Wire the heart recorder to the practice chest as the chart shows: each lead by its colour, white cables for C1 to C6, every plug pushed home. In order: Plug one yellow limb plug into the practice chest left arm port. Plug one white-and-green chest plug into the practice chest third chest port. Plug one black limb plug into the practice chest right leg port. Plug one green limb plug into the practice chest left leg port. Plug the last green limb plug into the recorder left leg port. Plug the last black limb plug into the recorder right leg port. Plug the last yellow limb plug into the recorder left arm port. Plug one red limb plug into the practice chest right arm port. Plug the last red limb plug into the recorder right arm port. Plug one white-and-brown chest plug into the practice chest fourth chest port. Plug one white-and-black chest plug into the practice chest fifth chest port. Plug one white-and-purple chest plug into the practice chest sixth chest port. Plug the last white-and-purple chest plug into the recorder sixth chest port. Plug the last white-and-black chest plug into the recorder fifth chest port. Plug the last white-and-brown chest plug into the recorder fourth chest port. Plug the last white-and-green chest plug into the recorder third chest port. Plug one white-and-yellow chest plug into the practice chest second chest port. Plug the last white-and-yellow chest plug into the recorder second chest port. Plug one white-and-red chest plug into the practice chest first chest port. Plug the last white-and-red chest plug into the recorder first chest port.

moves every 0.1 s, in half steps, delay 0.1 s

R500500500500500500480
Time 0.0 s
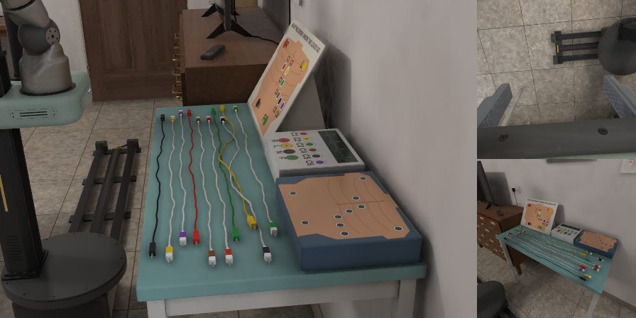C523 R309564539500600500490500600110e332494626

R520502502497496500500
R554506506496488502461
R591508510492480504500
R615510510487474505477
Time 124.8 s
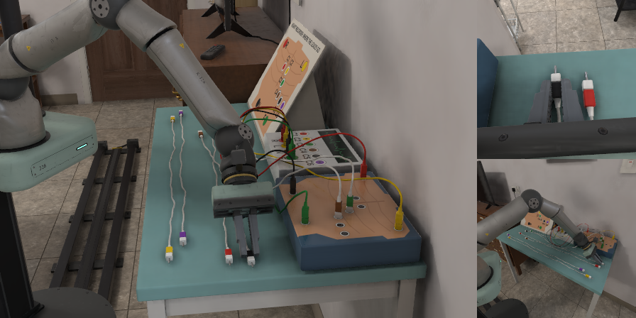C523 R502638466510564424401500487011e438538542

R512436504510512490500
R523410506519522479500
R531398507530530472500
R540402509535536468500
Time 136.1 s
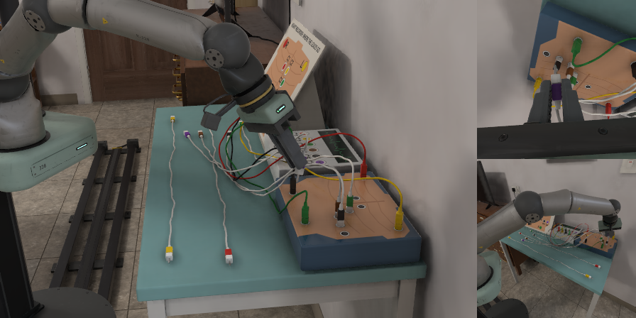C523 R528598470556583501465522591011e417541512

R574526479539536466500
R551556487526526477500
R527572492515516486500
R511578498507508493500
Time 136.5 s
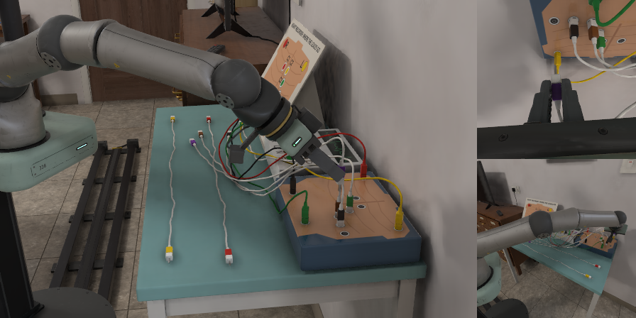C523 R542607466574567505492502600011e421555509

R504568501505504496500
R503552502
R502534501501502498500
hold
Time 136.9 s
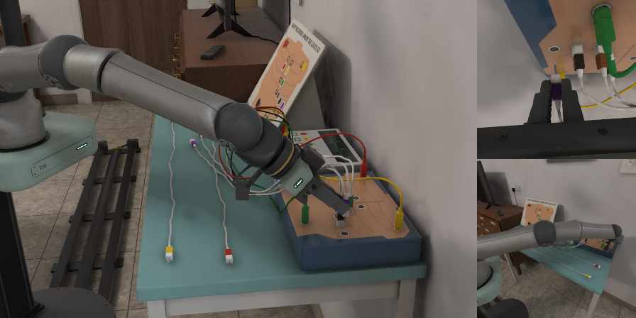C523 R543619466575565505494500600011e421561506

hold
hold
hold
R498502499
R500506500
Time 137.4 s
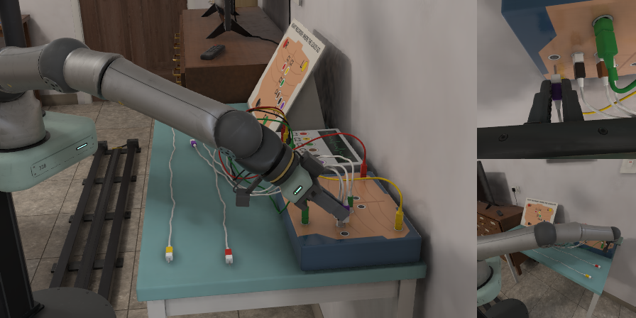C523 R542619466576565504494500600011e421561506

R500508500
R500510500
R500512500
R500512500
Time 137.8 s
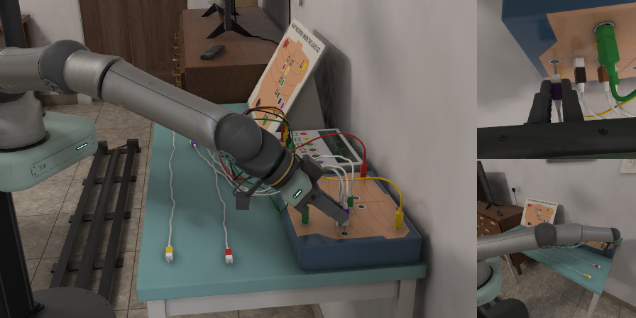C523 R542621466576565504494500600011e421562506

R500510500
R500510500
R498514499
R498516499
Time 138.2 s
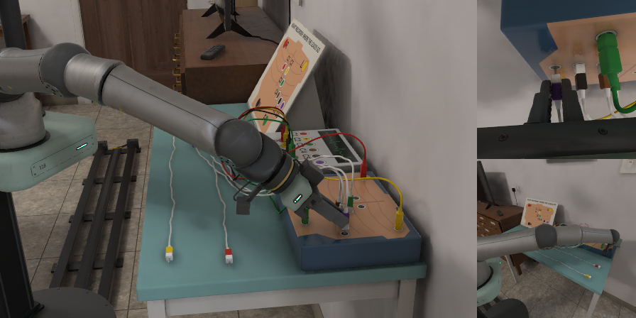C523 R542623466576565505494500600011e421563506

R500518500
R500516500
R500520500
R498524499
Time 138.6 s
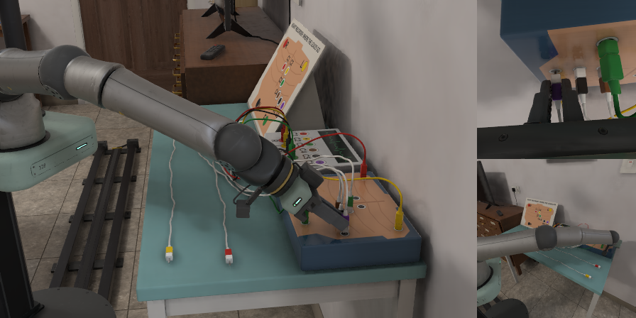C523 R542624466576564504494500600011e421564505

R500528500
R500532500
R500528500
R500534500
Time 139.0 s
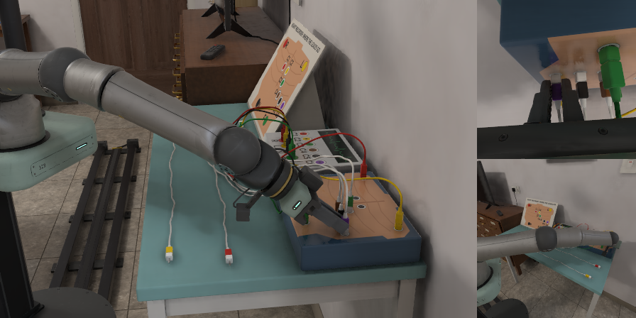C523 R542625466577564504494500600011e421565505

R501504498500500500500
R501504498500500503500
R500504500499500504500
hold
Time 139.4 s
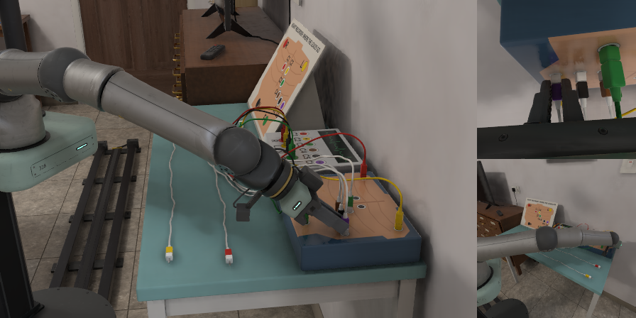C523 R543625466576564505494500600011e421565505

hold
hold
R500504500500500503510
R498504499500500503504
hold
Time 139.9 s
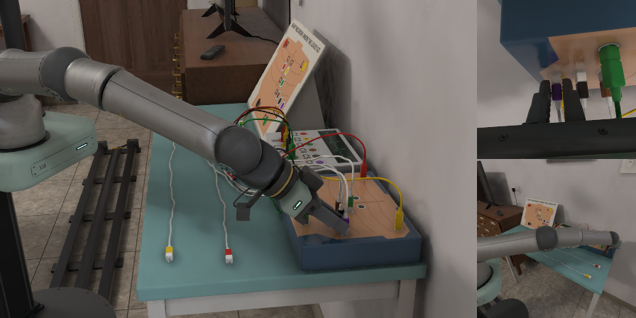C523 R542626465576565505494500600015e421565506

hold
hold
R492490501
R480474501
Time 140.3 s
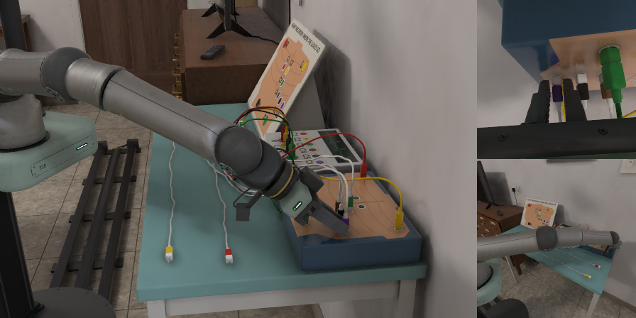C523 R542625466576565505494500600015e421564505

R468450500503504507500
R463430504508508513500
R461414514517514522500
R460410526524518532504
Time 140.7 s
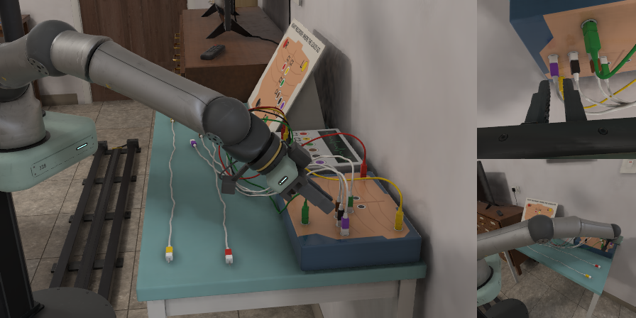C523 R534610466569572505501493600015e416548508

R457428558525520537500
R449456589523522536500
R446478608523522533500
R445490616523520533500
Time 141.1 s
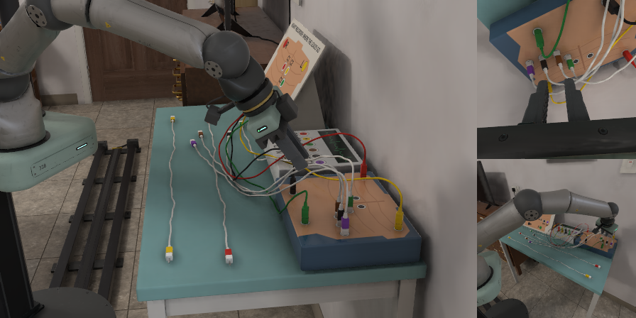C523 R523599484550586509521478595019e415530520

R444494617523518533500
R446496618523518533500
R446496618524518532500
R446496618524520532500
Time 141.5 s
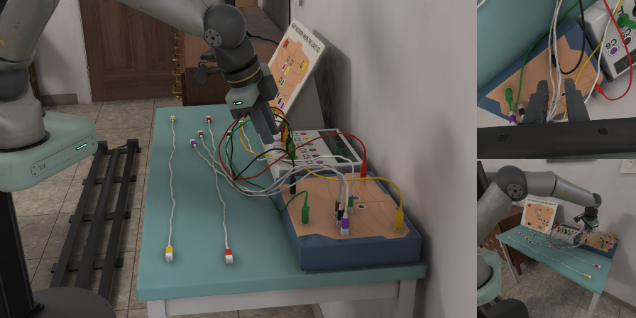C523 R511598509530593519541469586019e413517532

R443494619523520533500
R445494620523518533500
R446494618523518533500
R446496618523518533500
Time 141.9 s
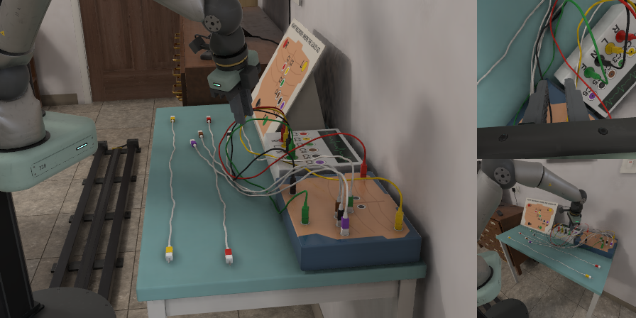C523 R496596538509594533563469571019e410509542

R446500618523518531500
R446504618523518531500
R446512618523518531500
R447524617523518531500
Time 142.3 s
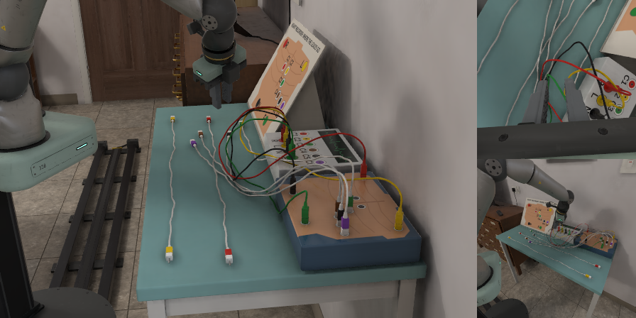C523 R486597560496589546577474558019e408505548

R449540611522516528500e508502506
R452556603520516527500e518512498
R457570592519516525500
R462580586519516525500
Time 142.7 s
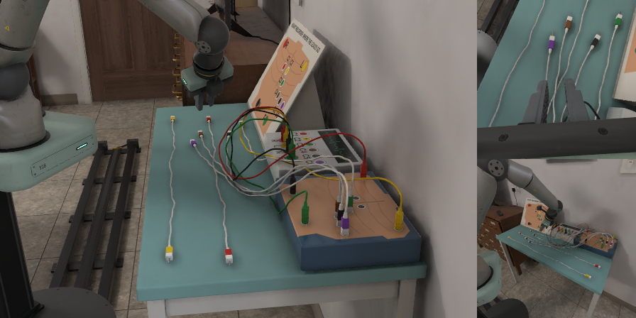C523 R475609583485579559588484544019e412507549

R472586568519516525500
R480588549519516525500
R487576532516514523500
R493558517513512516500
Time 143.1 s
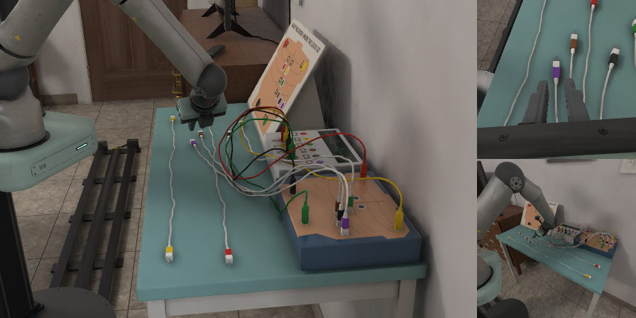C523 R470629596478565572595498531019e424520544

R497532508509506509500
R500512500502502504500
hold
hold
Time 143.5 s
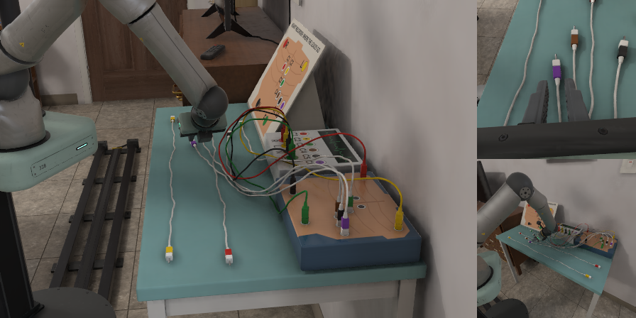C523 R469632596477563574596500529019e427524542

R496502517
R490508535498500499500
R488514541
R488518538
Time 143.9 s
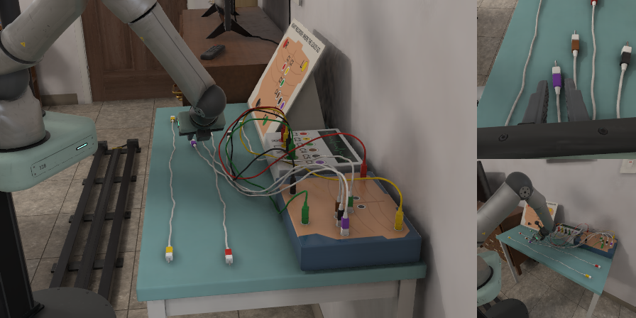C523 R468633602478564574596500529019e428524544

R493520527
R498522513
R499520504
R499516502
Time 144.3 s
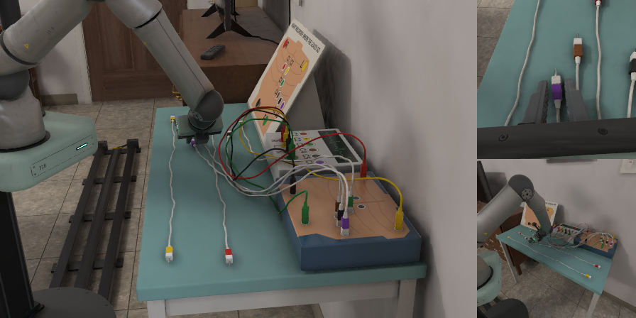C523 R467638606478564574596500529019e431527545

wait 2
R500500500
hold
R500500500498500499481
hold
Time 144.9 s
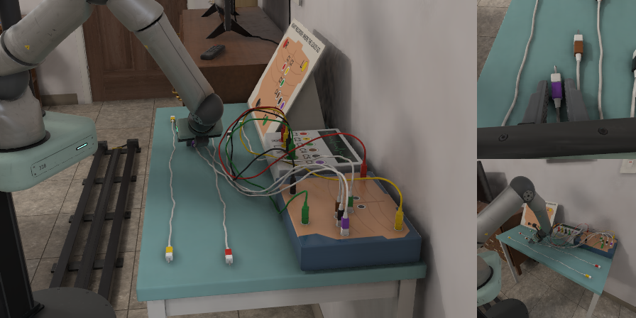C523 R467639606478564574596500529019e431527545

hold
hold
R500498500
R500484500
R504462498498500499500
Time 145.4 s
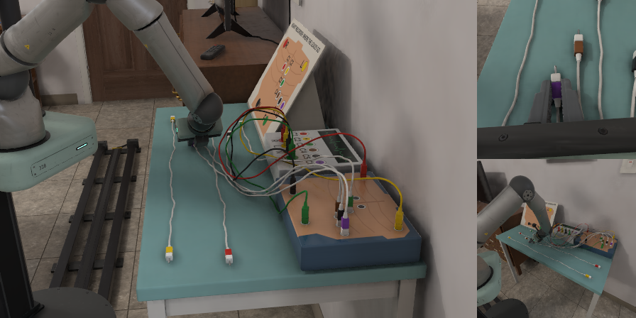C523 R466639606478564573596500529011e430526545

R519434487491494491500
R536410474484490484500
R544398465478486479500
R552398461474484477500
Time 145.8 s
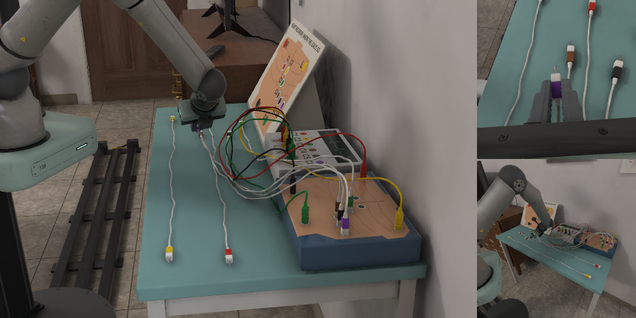C523 R472622602481572567594494534011e420513553

R563410452471484475500
R576424441466482471500
R587448432463478469500
R597468429461478465500
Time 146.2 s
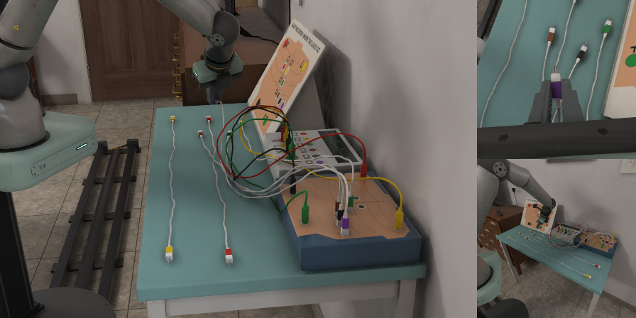C523 R490602588492590542584484551011e415506560

R599480425459478464500
R597482424458476463500
R597486424458476463500
R595486425459476461500
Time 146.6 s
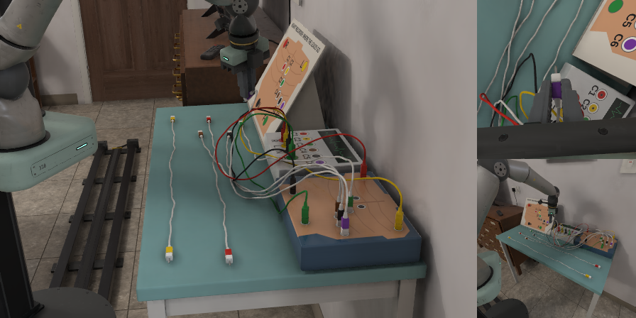C523 R509598574510598516571481568011e419509564

R593488426459476461500
R593490426458478463500
R593492426459478464500
R589498428462478464500
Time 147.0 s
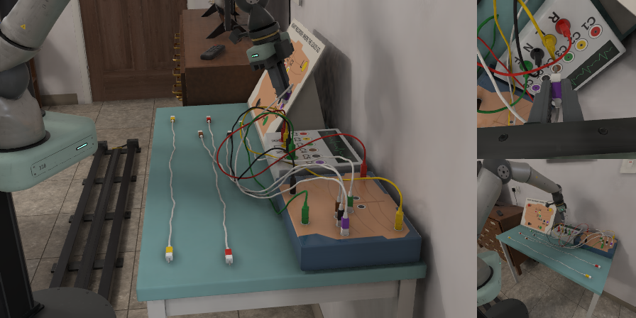C523 R530595558537593490553488584011e423512566

R575522438466480469500
R557550457473484476500
R532570476484490484500
R511576491493496493500
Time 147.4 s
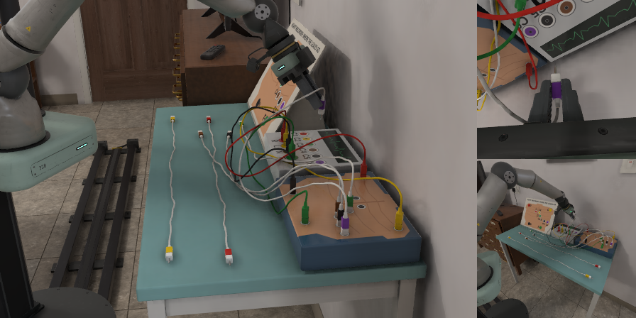C523 R545601546557579477539498592011e430518568

R499576492495498497500
R494566488497498498500
R485538480
R479514471
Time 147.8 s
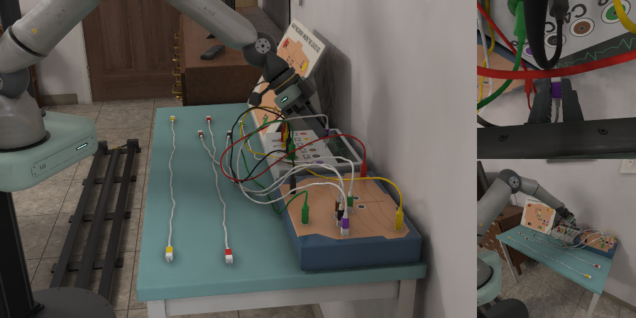C523 R544615544560577476537500593011e434522570

R481502472
R487502481
R494502491
hold
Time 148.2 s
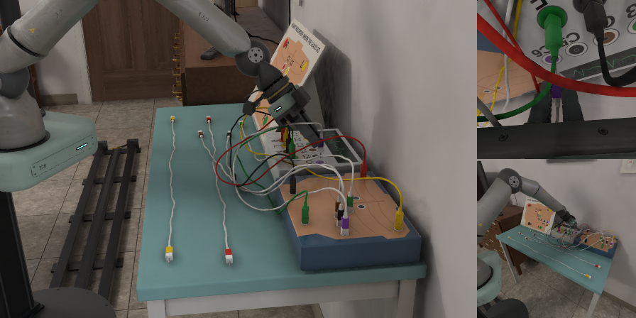C523 R541616538560577476537500593011e432521567

hold
R500502500
R498506499
R498508499
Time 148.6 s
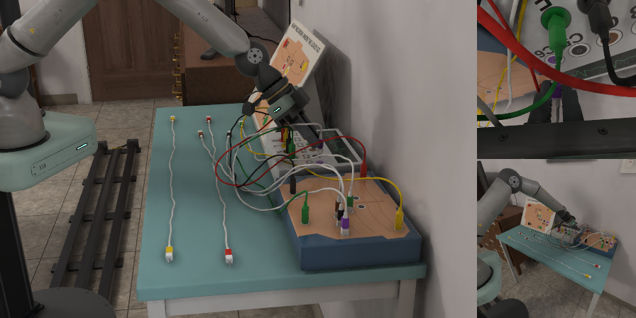C523 R541617538560577476537500593011e433521567

R500510500
R500512500
R500512500
R500510500
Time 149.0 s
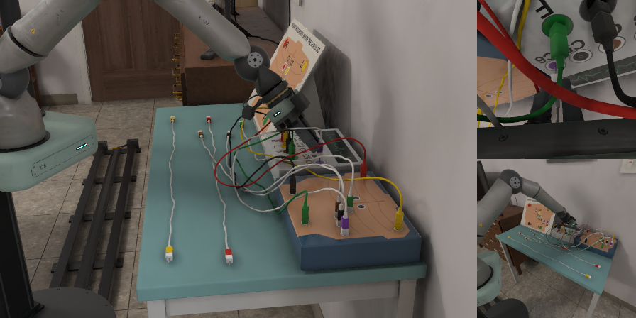C523 R541619538560576476537500593011e433522568

R500512500
R500514500
R500516500
R500516500
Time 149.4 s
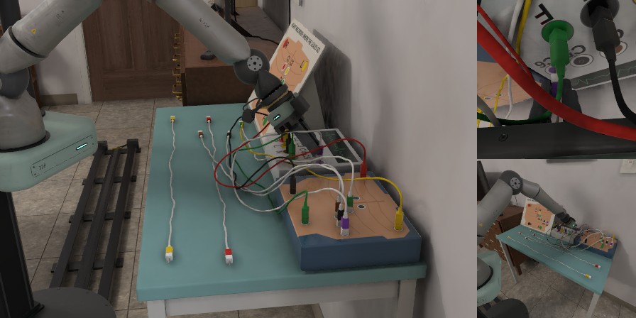C523 R541621538560576476538500593011e434523569

R500518500
R500522500
R500526500
R500530500500500503500
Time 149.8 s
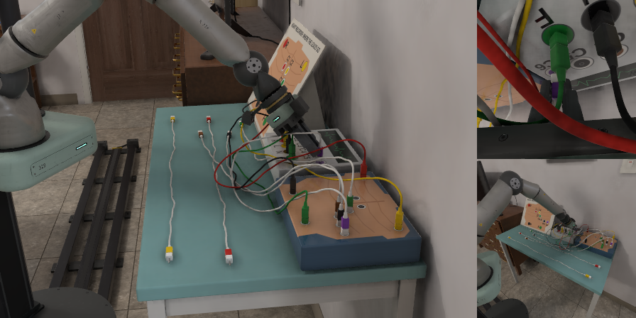C523 R541622538561576476537500593011e435524569

R500526500
R500530500
R503502500500500500500
R500502500500500503500
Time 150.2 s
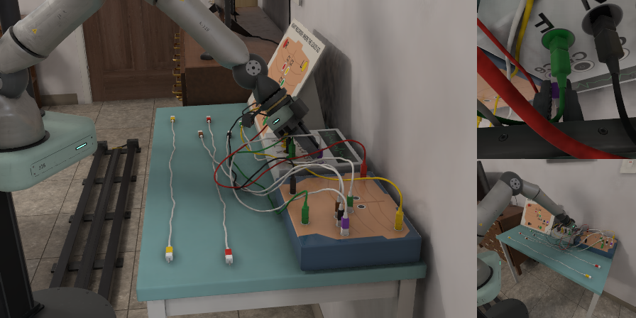C523 R541622538561575475537500593011e435523570

hold
hold
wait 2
R500504500500500503510
R500504500500500503508
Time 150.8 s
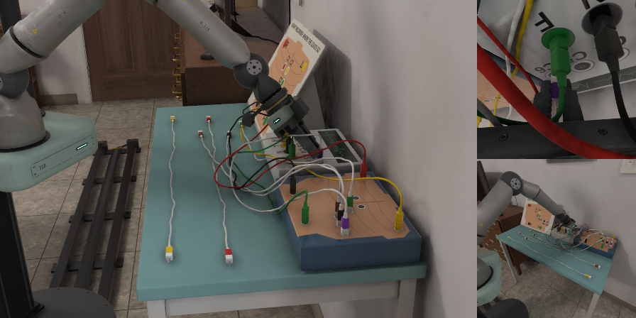C523 R541622538560576476537500593012e435524569

hold
hold
R499496502
R490484503
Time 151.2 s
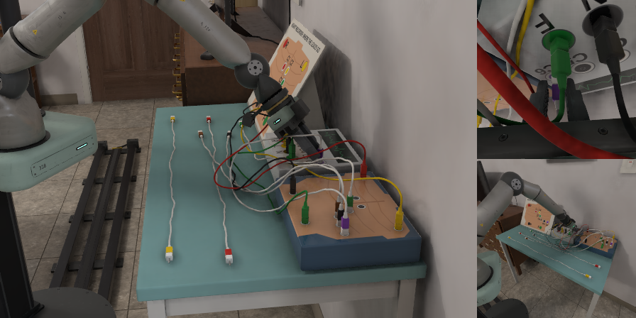C523 R541622538560576476537500593019e435524569

R481466509502500501500
R475442512508504503500
R470424515514510508500
R466410525524518514500
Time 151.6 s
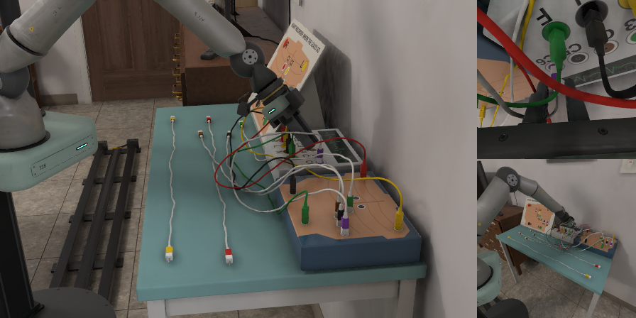C523 R536613540558578477540497592019e427515566

R461410538535524523500
R448440564545530529500
R436476592551534531500
R432500606555536534500
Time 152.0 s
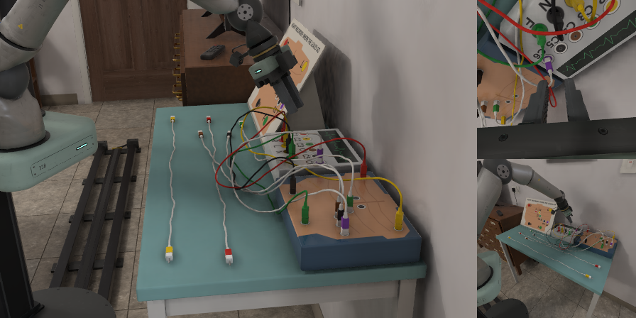C523 R526598551539592492559482579019e419509563

R429510604555536534500
R431516605555536534500
R431516608555536534500
R432514606556536535500
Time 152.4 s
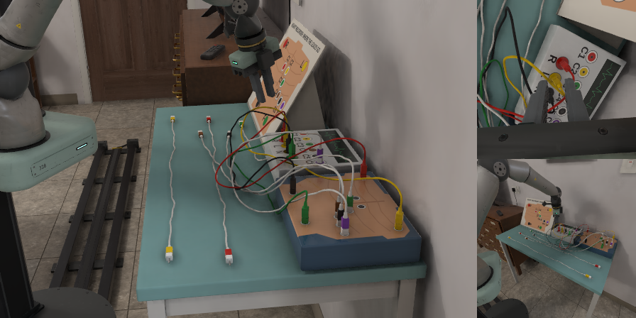C523 R508600578516595527585473545019e417507561

R431516605556536535500
R432522604555536534500
R436532602553534532500
R452556581545530527500
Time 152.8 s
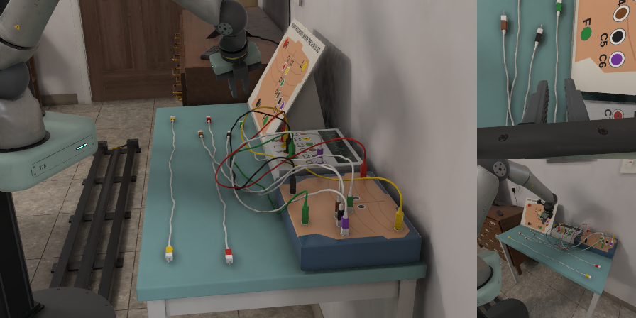C523 R495604598506582557597483515019e416508557

R470580557534524521500
R484594533526518516500
R496592517519512511500e553570449
R500576507514508508500
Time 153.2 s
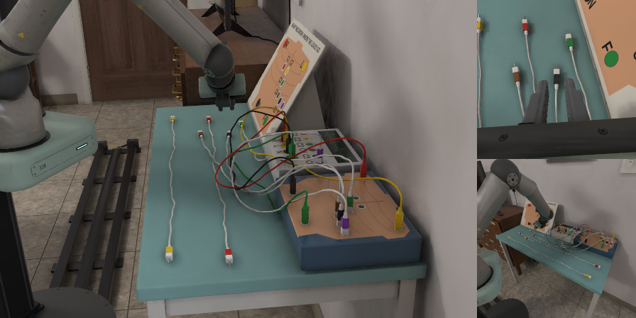C523 R489621609505567574600496496019e426520548

R501556506508506506500
R499530504503504502500
R499510502
hold
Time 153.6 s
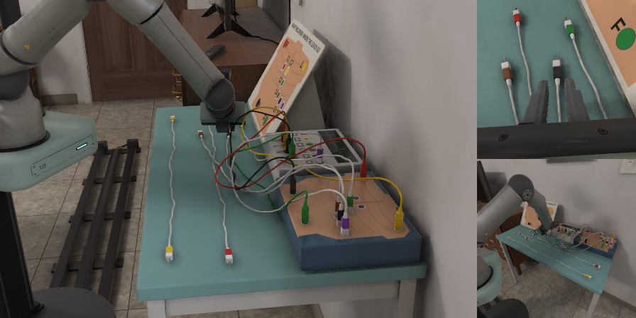C523 R489632610506563577600500492019e430526544

hold
R503504517
R505510535
R506516543
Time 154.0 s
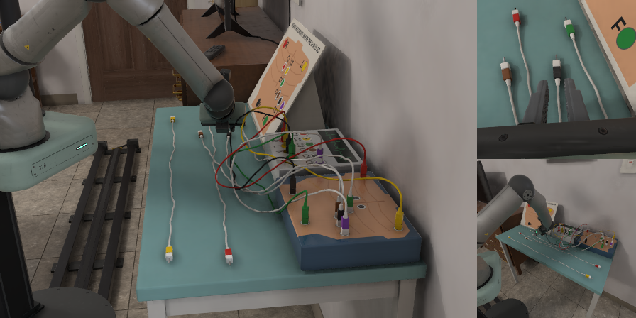C523 R490632612506563577600500492019e431527546

R504518539
R503522527
R501522513
R501520506
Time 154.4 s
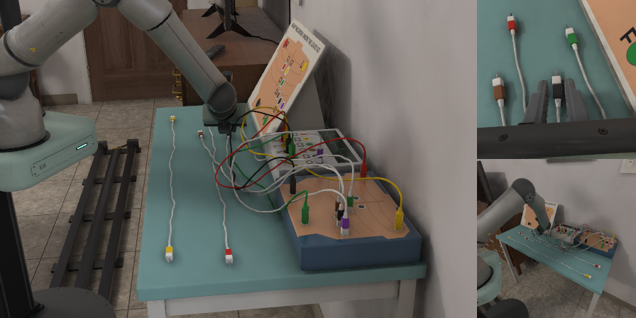C523 R490637619506564577600500492019e435531548

R500514503
R499508502497500500500
hold
R500500500500500500500
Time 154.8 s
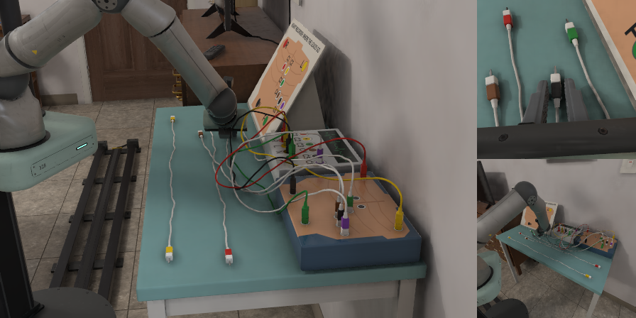C523 R490639620506564576600500492019e436532548

hold
R500500500500500500481
hold
hold
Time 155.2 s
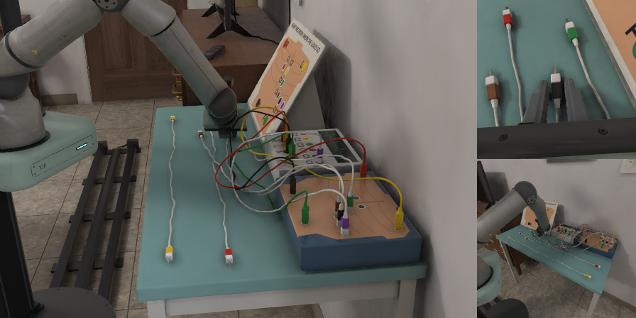C523 R490639620506564577600500492011e436532548

hold
R500498500
R501484498
R501462498498498499500
R506430492487492494500
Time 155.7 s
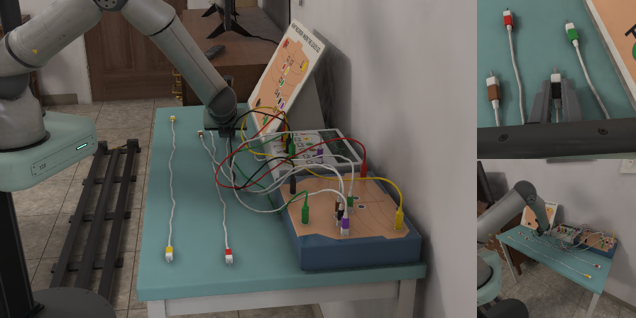C523 R491635620506565576600500493011e434529549

R512404486476486488500
R518392478470482484500
R525392468464478482500
R540406447458474480500
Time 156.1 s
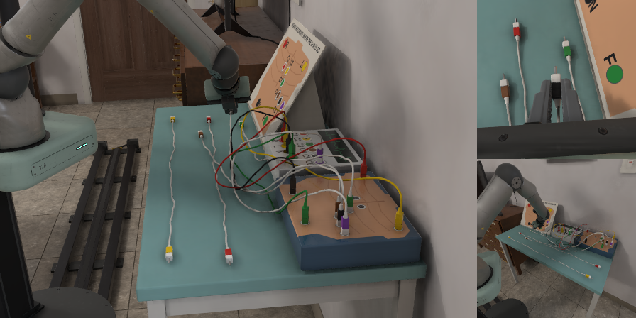C523 R494616616505577564599489505011e422511562

R553426425453472477500
R564452406451472475500
R569472399450470474500
R570482397450470474500
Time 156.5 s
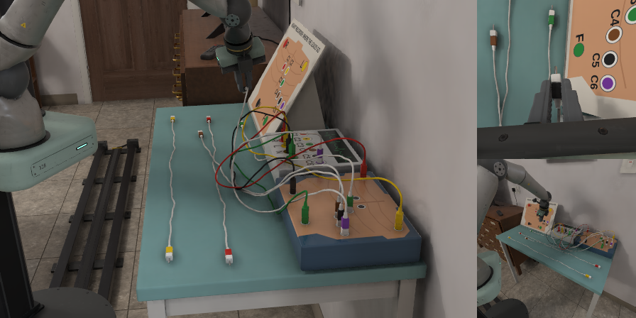C523 R506601599510593535592478531011e419508569

R570484397451470473500
R567486398451470473500
R567488398448470473500
R566488400448470473500
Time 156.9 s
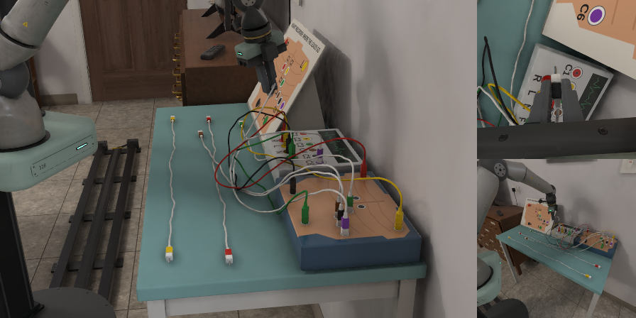C523 R521597576525597503577478560011e421509572

R566490400450470474500
R562496402452470474500
R557508408456474476500
R543538432465480483500
